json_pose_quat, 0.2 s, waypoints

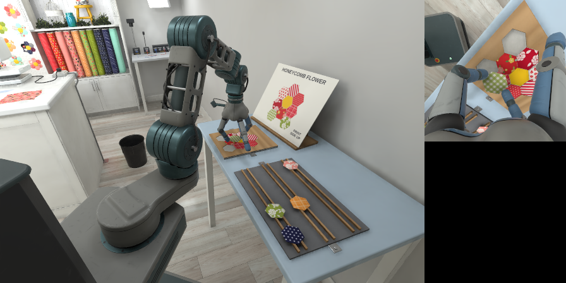R 566 -148 55, -1 -1 -100, 60 -80 0, 48, tips 0 -33 157, 121 0 141, 0 33 158, -121 0 141. Base. Camera -216 -325 526, 80 29 -52, 31 -95 -4
{"arm": {"position": [0.566, -0.148, 0.055], "rotation": [0.002, 0.949, 0.315, -0.004], "gripper": 0.048, "thumb": [0.000, -0.033, 0.157], "index": [0.121, 0.000, 0.141], "middle": [0.000, 0.033, 0.158], "ring": [-0.121, 0.000, 0.141]}, "base": [0.000, 0.000, 0.000]}

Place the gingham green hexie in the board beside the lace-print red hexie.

{"arm": {"position": [0.595, -0.107, 0.055], "rotation": [0.002, 0.946, 0.324, 0.000], "gripper": 0.045, "thumb": [0.000, -0.032, 0.157], "index": [0.122, 0.000, 0.140], "middle": [0.000, 0.032, 0.157], "ring": [-0.122, 0.000, 0.140]}}
